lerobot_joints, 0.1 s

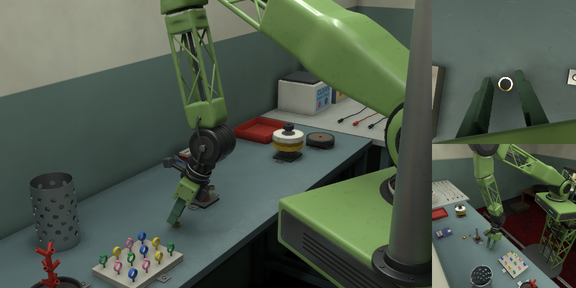R joints -13 61 135 158 41 -13, 664 201 821, 31 33 -89, 72 -69 0, 34. Torso joints 816. Camera -451 685 1483, 82 -45 -35, -49 -87 -2
{"j1.pos": -13.0, "j2.pos": 60.9, "j3.pos": 135.3, "j4.pos": 158.1, "j5.pos": 41.4, "j6.pos": -13.2, "grip.pos": 32, "t1.pos": 815.6}

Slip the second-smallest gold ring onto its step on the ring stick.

{"j1.pos": -13.1, "j2.pos": 61.8, "j3.pos": 134.8, "j4.pos": 158.3, "j5.pos": 41.9, "j6.pos": -13.4, "grip.pos": 32, "t1.pos": 815.6}
